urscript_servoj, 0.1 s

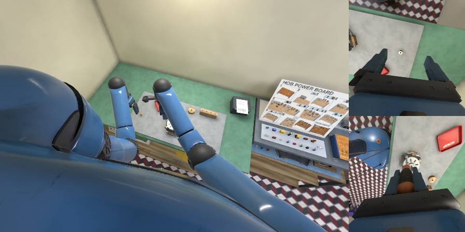R joints -53 40 64 0 -104 112, 430 244 229, 0 0 -100, 86 51 0, 30. L joints 40 11 99 0 -109 -34, 400 480 164, 0 0 -100, -10 99 0, 94. Torso joints 803. Base. Head 25 60. Camera 90 29 912, 45 21 -87, 43 -90 0
servoj([-0.9213, 0.6960, 1.1156, -0.0032, -1.8151, 1.9504]) # right
rq_move(173) # right
servoj([0.6897, 0.1860, 1.7222, -0.0019, -1.9088, -0.5886]) # left
rq_move(0) # left
set_torso([0.803])
set_base([0.000, 0.000, 0.0000])
set_head([0.4405, 1.0529])

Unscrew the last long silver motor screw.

servoj([-0.9189, 0.6952, 1.1131, -0.0012, -1.8129, 2.4109]) # right
rq_move(189) # right
set_base([0.000, 0.000, -0.0004])
set_head([0.4384, 1.0529])
